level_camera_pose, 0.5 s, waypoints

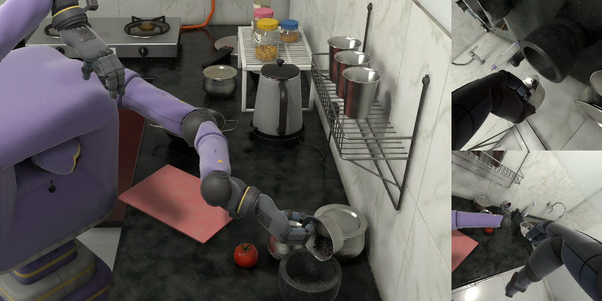R -247 468 993, 0 100 0, 72 0 -69, 83, tips 17 -11 104, 26 92 107, 7 92 107. L 172 727 869, 96 11 27, -24 -22 94, 0, tips 17 -32 105, 26 -46 106, 7 -46 106. Camera 896, 0 53 84, 100 0 0
R438617498500600500572500431083t500500500i500500500m500500500 L543682467596511527476478594000t500500500i500500500m500500500

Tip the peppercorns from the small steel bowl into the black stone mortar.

L541682466596499527473474593000t502473487i500518488m500510494
